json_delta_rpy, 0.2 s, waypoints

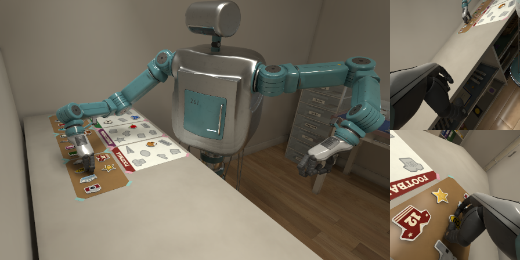R 524 -273 0, -1 0 -100, 36 93 -1, 9, tips 19 29 107, 18 64 108, 7 43 67. L 273 459 132, 0 0 -100, -77 64 0, 28, tips 16 -17 107, 16 -76 107, 6 -44 75. Base. Camera 983 429 535, -80 -44 -41, -51 86 7

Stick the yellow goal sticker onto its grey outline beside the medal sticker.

{"right": {"position": {"x": 0.0, "y": 0.0, "z": 4.0}, "grip": 0.00, "thumb": {"thumb_x": 1.1, "thumb_y": 15.7, "thumb_z": -7.9}, "index": {"index_x": 2.3, "index_y": -14.4, "index_z": -8.0}, "middle": {"middle_x": 0.0, "middle_y": 0.0, "middle_z": -3.0}}, "left": {"position": {"x": 0.0, "y": 0.2, "z": -0.2}, "thumb": {"thumb_x": 0.2, "thumb_y": -0.1, "thumb_z": -0.6}, "index": {"index_x": 0.0, "index_y": -0.2, "index_z": 0.1}, "middle": {"middle_x": 0.0, "middle_y": 0.0, "middle_z": 0.1}}}
